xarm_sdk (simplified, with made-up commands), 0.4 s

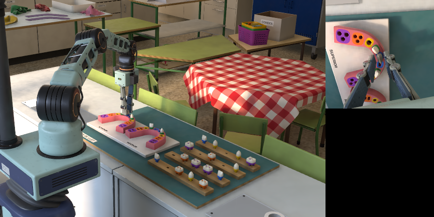R 592 390 82, 0 0 -100, 98 20 0, 23. Base. Camera -650 -1184 882, 63 68 -37, 74 -67 2
arm.set_servo_cartesian([592.5, 389.9, 81.6, 179.9, 0.1, 101.7])
arm.set_gripper_position(141)
base.move(0.0, 0.0, 0.0)

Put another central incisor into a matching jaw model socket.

arm.set_servo_cartesian([570.1, 335.5, 114.2, 179.9, 0.6, 100.4])
arm.set_gripper_position(172)
